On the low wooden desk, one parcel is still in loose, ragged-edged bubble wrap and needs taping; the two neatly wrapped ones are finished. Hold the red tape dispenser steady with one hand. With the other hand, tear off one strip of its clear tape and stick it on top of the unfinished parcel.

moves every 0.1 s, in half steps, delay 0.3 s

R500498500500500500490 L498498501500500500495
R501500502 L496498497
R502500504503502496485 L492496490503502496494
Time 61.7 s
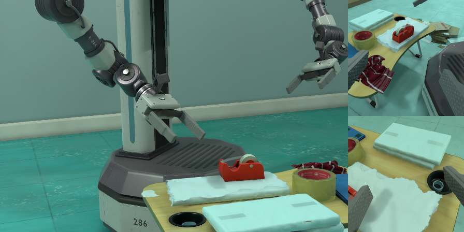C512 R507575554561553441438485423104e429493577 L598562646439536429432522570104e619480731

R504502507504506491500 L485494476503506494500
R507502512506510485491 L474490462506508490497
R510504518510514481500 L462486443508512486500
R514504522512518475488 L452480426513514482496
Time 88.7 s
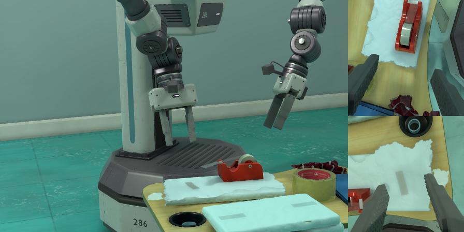C512 R503581556516594468406505467050e465469534 L562578583458588477486519597074e604483653

hold
hold
hold
hold
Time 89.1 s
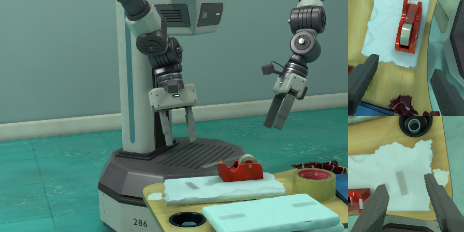C512 R503581556516594468406505467050e465469534 L562578583458588477486519597074e604483653

hold
hold
hold
hold
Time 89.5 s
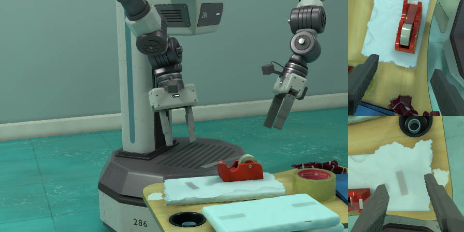C512 R503581556516594468406505467050e465469534 L562578583458588477486519597074e604483653

done
